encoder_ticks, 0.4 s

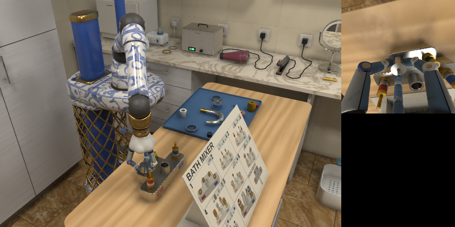R joints 42 50 -9 82 9 50 -104, 430 -400 64, 0 1 -100, 63 77 0, 27, tips 0 -21 145, 19 11 145, -18 11 145. Torso joints 591. Base. Camera 959 -1096 810, -44 74 -52, 86 50 -2
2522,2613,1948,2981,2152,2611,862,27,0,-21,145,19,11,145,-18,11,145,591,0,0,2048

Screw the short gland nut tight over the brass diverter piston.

2441,2625,1823,2987,2275,2625,1357,12,0,4,131,-12,-7,125,12,-7,124,591,0,0,2048
